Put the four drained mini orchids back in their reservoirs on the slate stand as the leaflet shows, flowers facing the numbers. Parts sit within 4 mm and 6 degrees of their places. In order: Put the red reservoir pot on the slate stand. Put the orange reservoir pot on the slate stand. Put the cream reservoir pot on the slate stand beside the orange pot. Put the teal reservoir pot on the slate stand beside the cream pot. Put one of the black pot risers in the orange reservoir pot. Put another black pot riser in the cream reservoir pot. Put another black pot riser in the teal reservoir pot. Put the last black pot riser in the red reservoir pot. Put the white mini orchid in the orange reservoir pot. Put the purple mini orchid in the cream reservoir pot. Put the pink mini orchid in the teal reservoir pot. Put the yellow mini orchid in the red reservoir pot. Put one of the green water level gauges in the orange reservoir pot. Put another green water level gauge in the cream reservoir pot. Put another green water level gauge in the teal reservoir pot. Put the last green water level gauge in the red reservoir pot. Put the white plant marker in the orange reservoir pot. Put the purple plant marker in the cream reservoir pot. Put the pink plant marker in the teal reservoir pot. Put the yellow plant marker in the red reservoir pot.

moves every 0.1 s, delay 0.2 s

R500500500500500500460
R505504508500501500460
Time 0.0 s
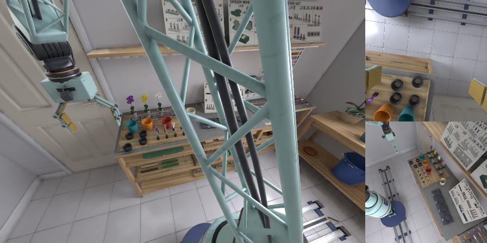C540 R401596351500600500403500476176e487456292

R514510519500503500460
R522516531500505500460
R528520538500506500460
R530522541500506500460
R531523542501506500500
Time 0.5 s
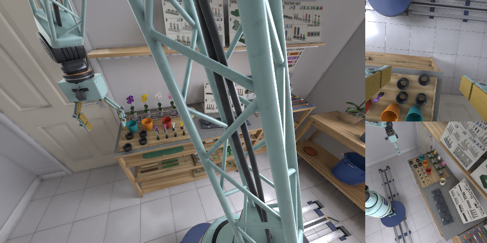C540 R408601361500600500402500481139e487457296

R531522542501506500500
R532522542502507500500
R532523543502507499500
R531522542502506499500
R531522542502506499500
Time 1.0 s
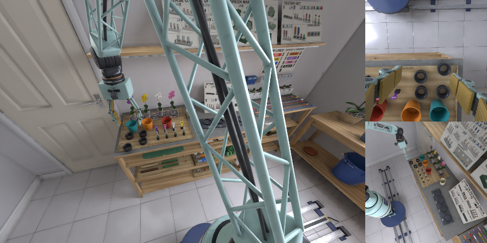C540 R426614385499600499400499495106e491462314

R531522542502507499500
R530521542502507499500
R530523543502506499500
R531523542502506499500
R531522542502506500500
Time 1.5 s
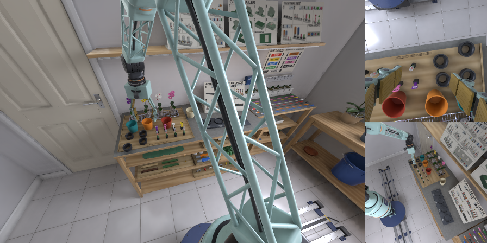C540 R441625406500600499400500506106e494468327

R531522543502507500500
R531522543502507499500
R530522542502506499500
R530522541502506499500
R525519535502506499500
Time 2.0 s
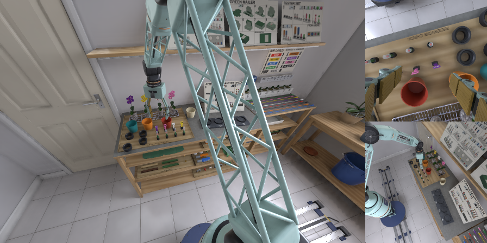C540 R460638430499600498402500518106e500480349

R519515528503504499500
R512508517503502499500
hold
R500500501
hold
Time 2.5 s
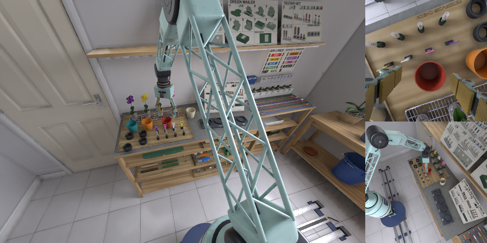C540 R469645443500600499403500525106e504487357

R499500500501500500500
R496505505
R493512512
R492522514
R495528508
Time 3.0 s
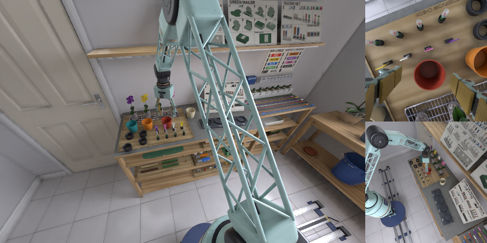C540 R468646444500600500403500525106e503487358

R498528503
R500525500
R500517499
hold
R500501500
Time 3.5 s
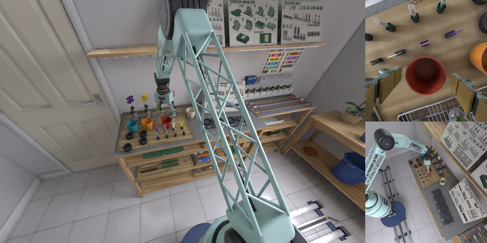C540 R466659447500600500403500525106e500496365

hold
R500500500501500500474
hold
R500499500
hold
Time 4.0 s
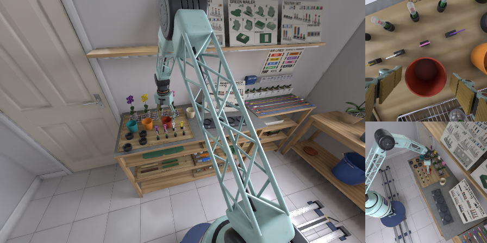C540 R466660447500600501403500525106e500497365

hold
hold
hold
R500495500500500500493
R500488500500500500504
R500483500
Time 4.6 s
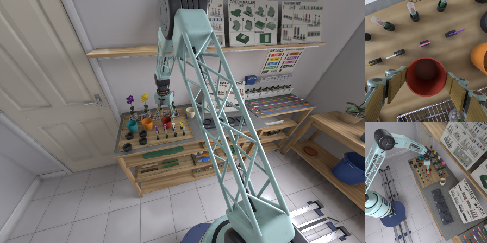C540 R466660447500600501403500525086e500496365

R500484500
R500489500
hold
hold
hold
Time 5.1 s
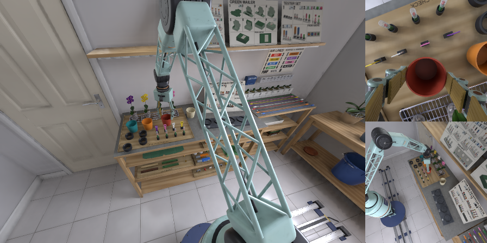C540 R466653447500600501403500525086e501493362

hold
R515499502500502500500
R532499505500504500500
R545498508500506501500
R552498508499506501500
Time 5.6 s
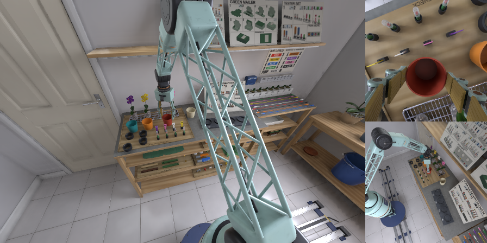C540 R470653448501600501404500527086e502493363

R555497508499506499500
R555496508500507498500
R554496507500507498500
R555497507500506499500
R555497507500506499500
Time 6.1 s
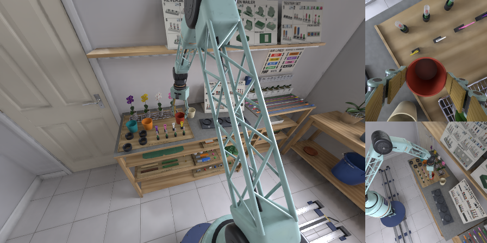C540 R501652452499600501408499539086e521489365

R554497507500507499500
R554497506500507498500
R554497506500506498500
R554496506500506498500
R554496506500507499500
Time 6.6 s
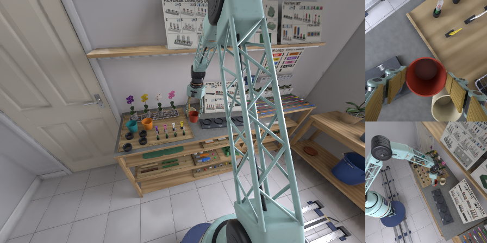C540 R530650455499600501413499550086e538488366

R551498506500506499500
R544501505500505499500
R529508503500504498500
R515514502
R505512501
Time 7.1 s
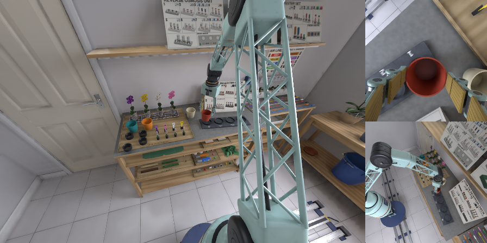C540 R554650458498600500418498558086e551488367

R501504500
hold
hold
R500507500
R501513501
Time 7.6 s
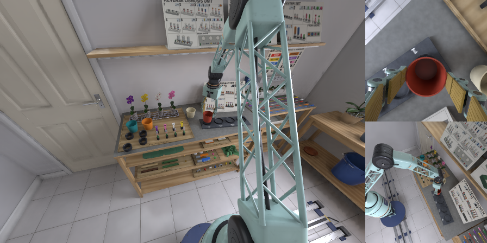C540 R556653458500600501419500559086e552490369

R501517501
R501514500500500501500
R500508500
R500502500
hold
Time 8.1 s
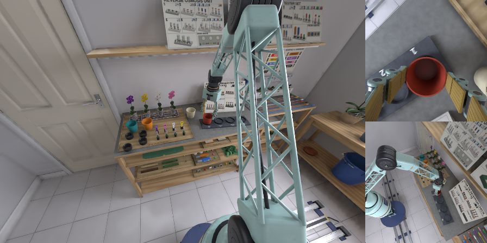C540 R557660458500600500419500559087e553494372

hold
R500501500500500500519
hold
hold
hold
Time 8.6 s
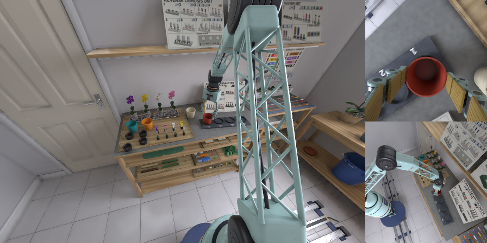C540 R557660459500600500419500559089e553494373

hold
hold
R500492500
R499478500
R492469498
R481472497
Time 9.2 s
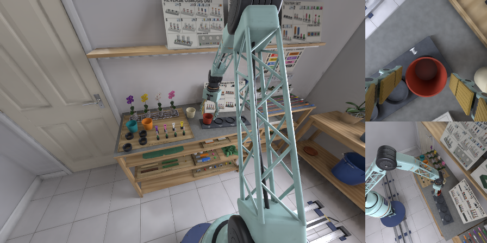C540 R557659458500600500419500559106e553494372

R467483496
R454492494
R446498492
R444500492500501500500
R444500493
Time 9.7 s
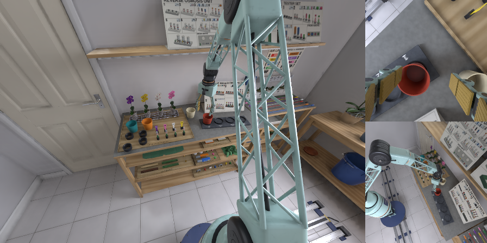C540 R543647457500600501419500559106e545487366

R444500493
R445500492499500501500
R445499492
R445499493500501502500
R445499493
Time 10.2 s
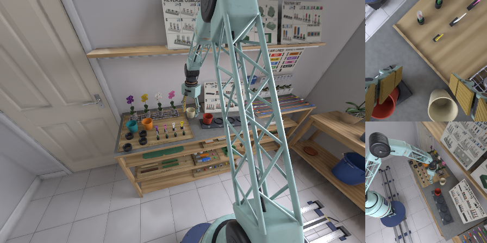C540 R510647452501600500420501560106e524486363

R445500492
R445500492
R445500492
R445500493500501501500
R445501493
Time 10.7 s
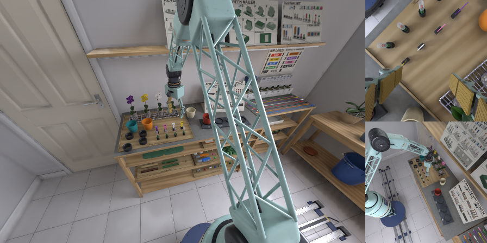C540 R484647448501600501420500561106e511488361

R445500492
R445499492
R444499493500500502500
R445501492
R447500492500501502500
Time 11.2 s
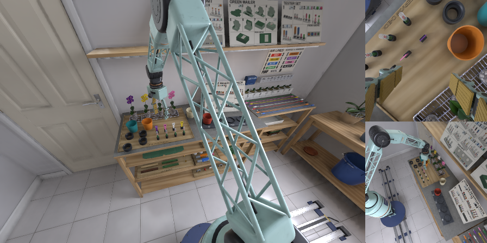C540 R454646445501600501421501561106e494492359

R453500494
R464500496
R478501497
R491500498
hold
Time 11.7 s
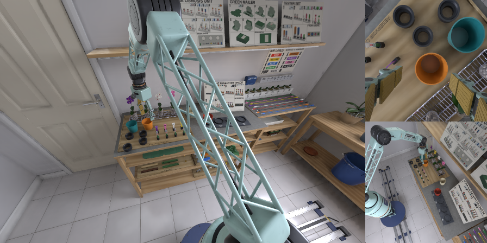C540 R428647441501600500422501562106e480498357

R501500501500500501500
hold
hold
R500509501
R501518502
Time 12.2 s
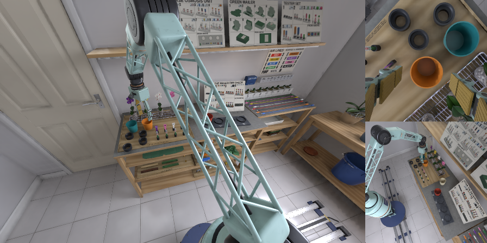C540 R425647441500600500422500562106e479499357

R501524503
R501524503
R501521502
R501518501
R500509501
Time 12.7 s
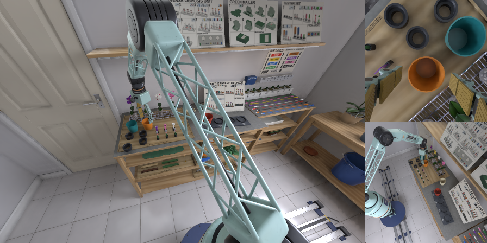C540 R426657442500600500422500562106e477505361

hold
hold
hold
R500501500500500500475
hold
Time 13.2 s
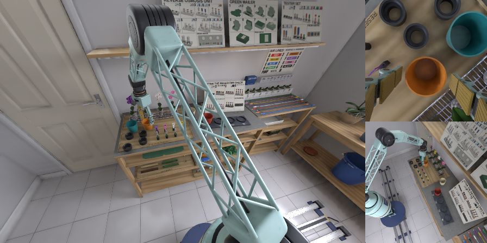C540 R426660442500600500422500562106e477506362

hold
hold
hold
hold
R500498500
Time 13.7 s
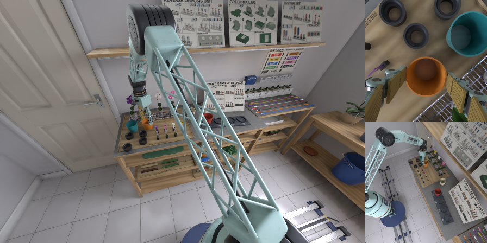C540 R426660442500600500422500562087e477506362

R500492500500500500493
R500485500500500500504
R500483500
R500486500
R500493500
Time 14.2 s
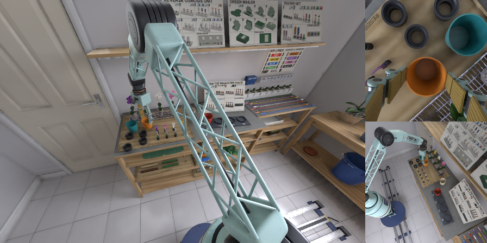C540 R426656442500600501422499562086e477504361

R500497500
hold
hold
hold
hold
R515497502
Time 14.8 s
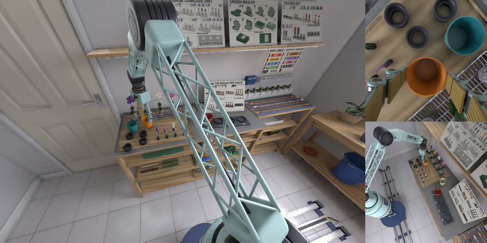C540 R426653442500600500422500562086e478502359

R531495504
R545492505
R550492506
R553492506
R553491507
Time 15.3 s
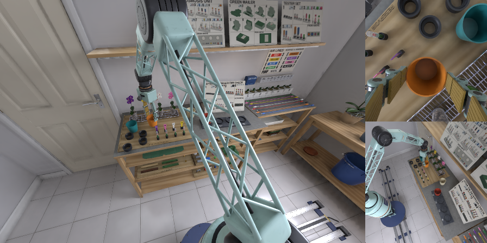C540 R440651444499600501422499562086e485498360

R553492507
R554491507
R554492507
R553491507
R553492507
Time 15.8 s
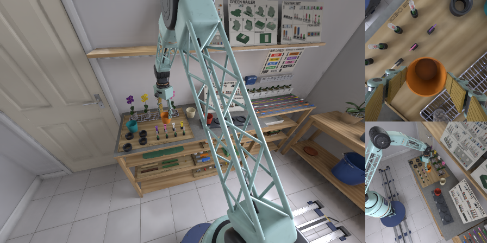C540 R469647447498600501422498562086e502490360

R553492507
R553492506
R553491506
R553492507
R553492507
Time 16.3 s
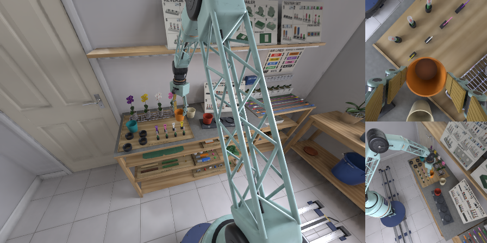C540 R497642451499600501422499562086e519485360

R552492507
R552491506
R553492506
R553492507
R553492507
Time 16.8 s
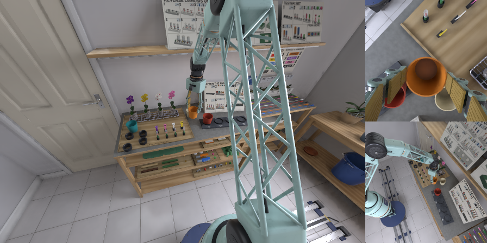C540 R529637454499600500422499562086e538482360

R553492507
R553492507
R553492507
R553493507
R553494507
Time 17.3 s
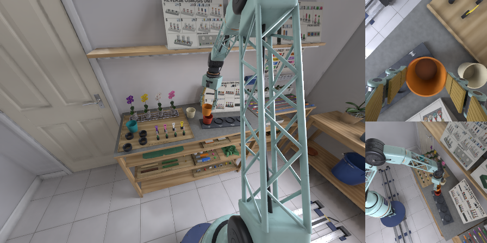C540 R558633458499600500422499562086e553482360

R554498507
R554499507
R553502506
R553505507
R553509507
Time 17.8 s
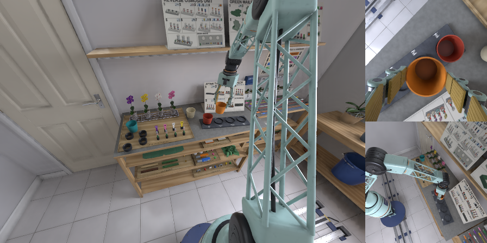C540 R584631461499600500422499562086e566484362

R553510507
R552513506
R551516506
R550519506
R549521507
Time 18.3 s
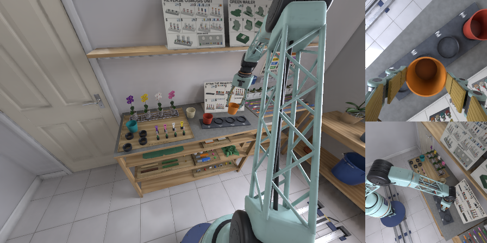C540 R615638465499600499422499562086e585495367

R547523507
R542525506
R528525504
R514523502
R503513501
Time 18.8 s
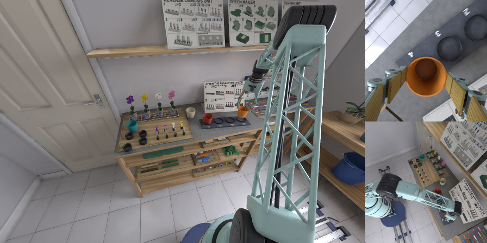C540 R638650467498600499422499562086e599508373

R499504500
R499499500
hold
hold
hold
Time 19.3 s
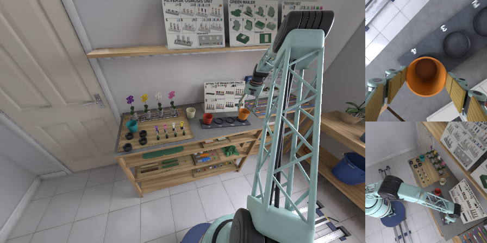C540 R639653468500600500422500562086e599509374

R499506500
R499512500
R500515500
R500512500
R500507500
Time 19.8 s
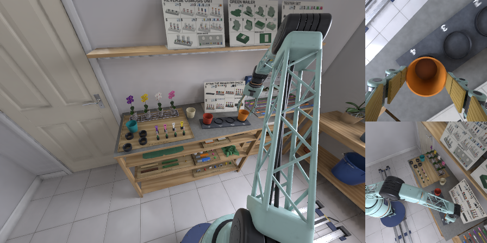C540 R638657468500600500422500562086e600510374

hold
R500500500
hold
R500500500500500500519
hold
hold
